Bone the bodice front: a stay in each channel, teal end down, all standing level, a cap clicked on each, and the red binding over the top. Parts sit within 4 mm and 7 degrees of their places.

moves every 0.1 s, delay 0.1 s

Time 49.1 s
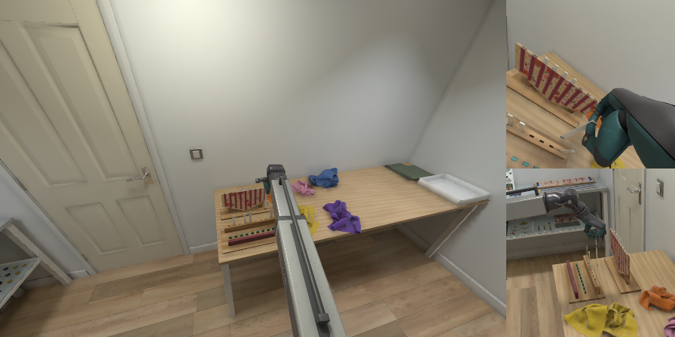C530 R519652450502600494486507599000t518540604i520552602m507532573r492528566l483531558e528601403

R490460527
R487463530m500501498r500501498
R483469533
R479482536
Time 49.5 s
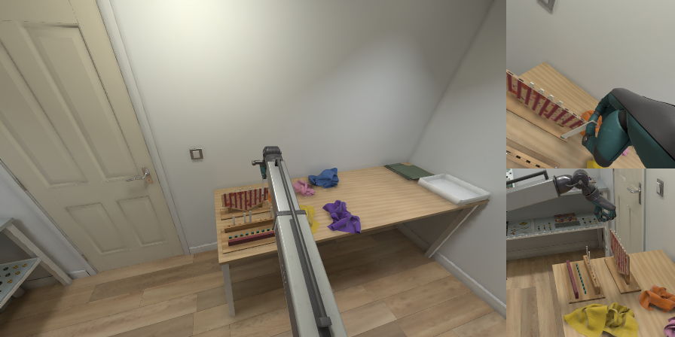C530 R514635463502600494486507599000t518540604i520552602m507533570r492528564l483531557e522587417

R478494535
R483505526
R491512514
R497509505
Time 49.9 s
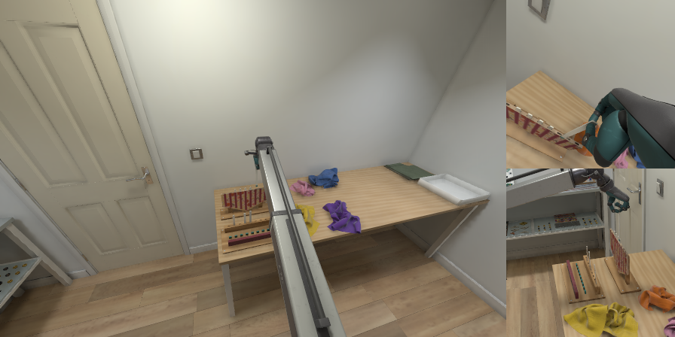C530 R506634476503600493486507599000t518540604i520552602m507533570r493529564l483531557e516587428

hold
hold
hold
R501500500
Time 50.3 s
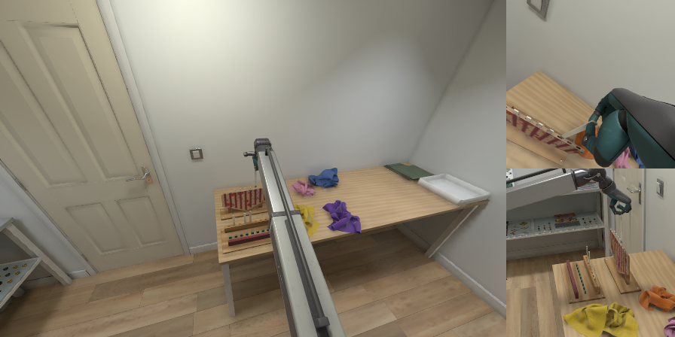C530 R505635476502600494486506599000t518540604i520552602m507533570r493529564l483531557e515588428

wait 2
R500501500
R500504501
R500505502
R500505502
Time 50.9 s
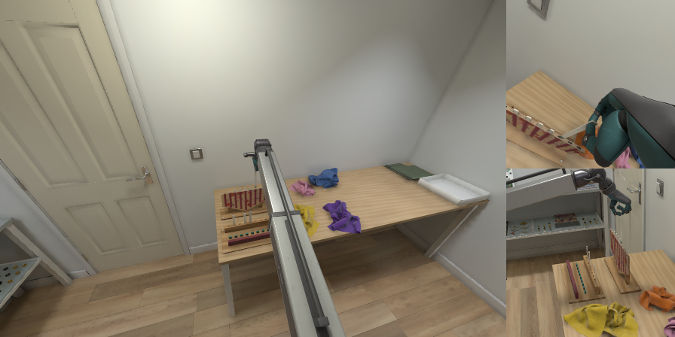C530 R505637477502600494486506599000t518540604i520552602m507533570r493529564l483531557e515589428

R499505501
R499505500
R500506500
R501506501
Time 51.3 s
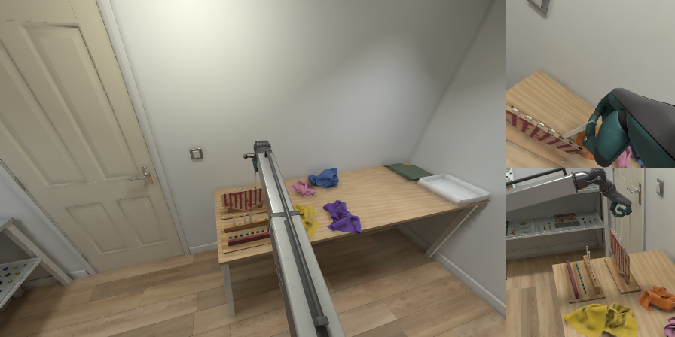C530 R505639477502600494486506599000t518540604i520552602m507533570r493529564l483531557e515591428

R501505501
R500505500
R500503500
hold
